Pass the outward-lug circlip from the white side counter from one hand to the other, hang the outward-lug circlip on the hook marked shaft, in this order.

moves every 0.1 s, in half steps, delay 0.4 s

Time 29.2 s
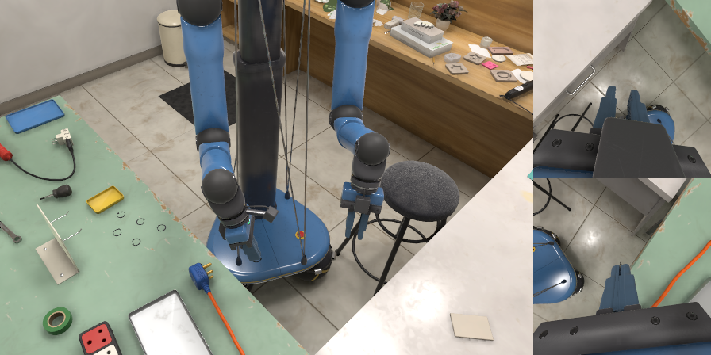C546 R499715392533594487494488401001e467692473 L561711406492593463402500521020e564690499

B502494437
B502494431
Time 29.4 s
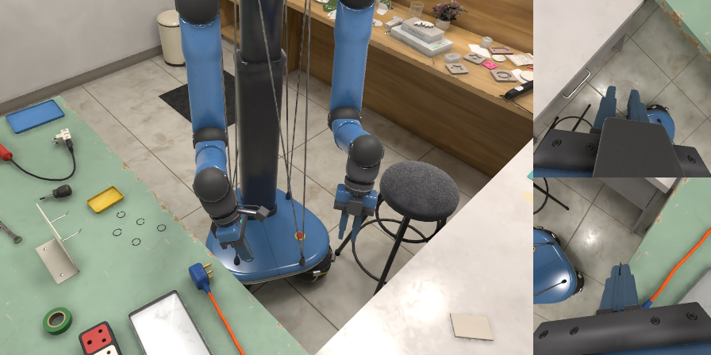C546 R491715393532594485490488401001e463692475 L553711403490593464403500526020e561690495

B501493427
B501492424
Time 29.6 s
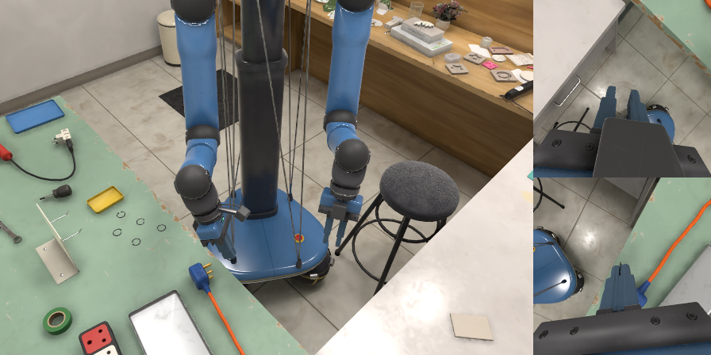C546 R478715394531594483482488402001e456692478 L541711399487593465406500534020e556690490

B502493424
B502493425
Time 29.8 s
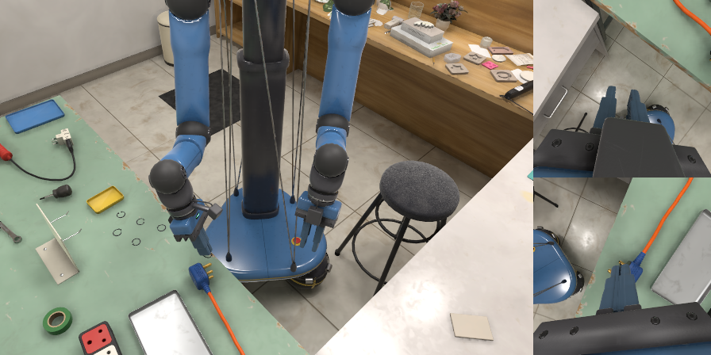C546 R462715397529594480472488405001e448692483 L525711396484593466410500543020e549690485

B501493428
B501493432
